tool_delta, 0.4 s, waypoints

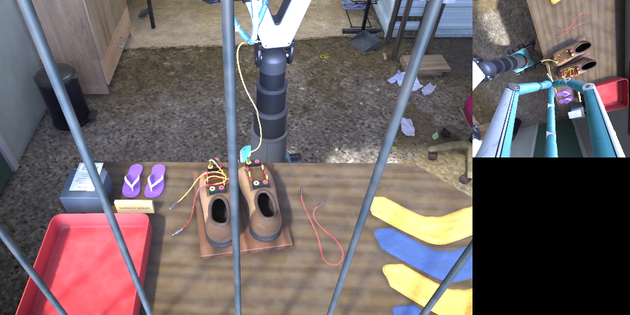R 25 535 917, 3 100 -1, -73 2 -68, 1, tips 0 -5 199, 8 5 199, -6 2 199. Base. Camera 1835, -1 72 69, 100 2 0

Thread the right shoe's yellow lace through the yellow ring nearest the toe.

R427552479506516524499t500506498i491495497m507497497 B500500500
